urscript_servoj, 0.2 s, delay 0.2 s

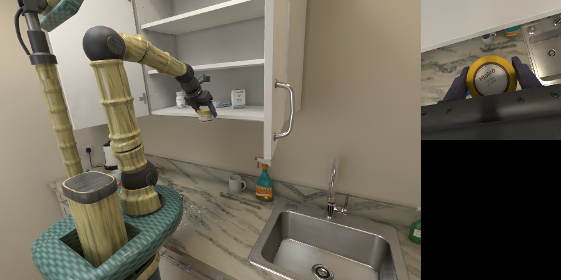R joints -2 -11 -3 122 -2 33 2, 459 -15 575, 59 -3 -81, -4 -100 0, 71. Torso joints 942. Camera -334 -549 743, 80 53 -29, 54 -84 -7
servoj([-0.0390, -0.1894, -0.0597, 2.1213, -0.0426, 0.5812, 0.0406])
rq_move(90)
set_torso([0.942])

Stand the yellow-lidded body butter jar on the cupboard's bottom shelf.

servoj([-0.0392, -0.1865, -0.0607, 2.0839, -0.0398, 0.6141, 0.0369])
rq_move(121)
